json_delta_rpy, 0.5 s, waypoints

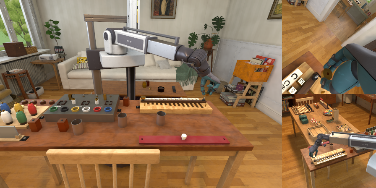R 659 393 98, 1 0 -100, 13 99 0, 20, tips 15 30 122, 23 64 123, 6 66 123, -8 28 65, -16 31 56. Base. Camera 1192 -207 426, -84 31 -44, 34 94 2

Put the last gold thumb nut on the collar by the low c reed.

{"arm": {"position": {"x": -8.3, "y": -1.1, "z": -11.4}, "rotation": {"roll": -0.4, "pitch": 0.7, "yaw": 3.0}, "grip": 0.06, "thumb": {"thumb_x": 1.1, "thumb_y": 11.9, "thumb_z": -3.8}, "index": {"index_x": -0.8, "index_y": -4.6, "index_z": -1.4}, "middle": {"middle_x": -0.3, "middle_y": -6.8, "middle_z": -2.6}, "ring": {"ring_x": -0.3, "ring_y": 0.0, "ring_z": -1.0}, "little": {"little_x": 0.6, "little_y": 0.0, "little_z": 0.8}}}
